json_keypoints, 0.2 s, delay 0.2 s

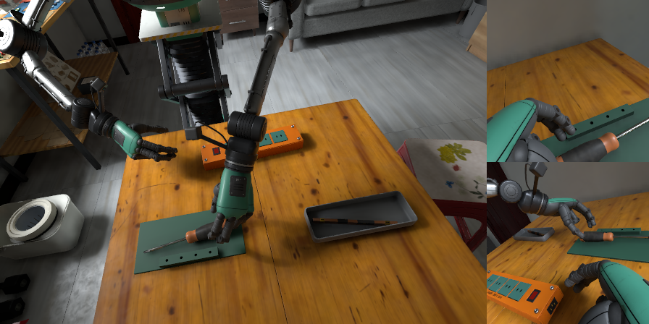R 451 -65 765, -24 80 -55, 96 28 -2, 84, tips 15 -3 124, 24 96 125, 6 96 125, -10 40 66, -21 39 60. L 704 47 738, -1 -45 -89, -100 2 0, 48, tips 15 -15 124, 24 -78 126, 7 -79 126, -10 -40 66, -21 -39 59. Base. Camera 969 127 1237, -64 1 -77, 13 99 -10
{"right": {"points": [479.4, -161.0, 831.9, 400.6, -79.8, 766.2, 500.7, -50.8, 764.6], "thumb": [14.8, -3.2, 124.4], "index": [23.6, 95.8, 125.2], "middle": [6.4, 96.2, 125.3], "ring": [-9.6, 40.3, 65.7], "little": [-21.3, 38.8, 59.7]}, "left": {"points": [705.0, 101.1, 845.1, 669.9, 47.3, 738.2, 738.1, 46.2, 738.1], "thumb": [15.1, -15.3, 124.2], "index": [23.6, -78.1, 125.8], "middle": [6.7, -78.9, 125.5], "ring": [-9.9, -39.7, 65.6], "little": [-21.3, -39.1, 59.4]}, "base": [0.0, 0.0, 0.000]}

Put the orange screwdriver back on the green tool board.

{"right": {"points": [479.3, -161.0, 831.8, 400.5, -79.8, 766.1, 500.6, -50.8, 764.5], "thumb": [14.8, -3.4, 124.4], "index": [23.7, 96.7, 125.2], "middle": [6.4, 96.0, 125.3], "ring": [-9.6, 40.4, 65.6], "little": [-20.8, 38.9, 59.1]}, "left": {"points": [687.9, 148.3, 893.7, 652.5, 94.5, 786.8, 720.8, 93.3, 786.6], "thumb": [15.8, -15.4, 123.9], "index": [23.6, -78.5, 126.0], "middle": [6.7, -79.0, 125.5], "ring": [-9.9, -39.7, 65.2], "little": [-20.9, -38.6, 59.1]}}
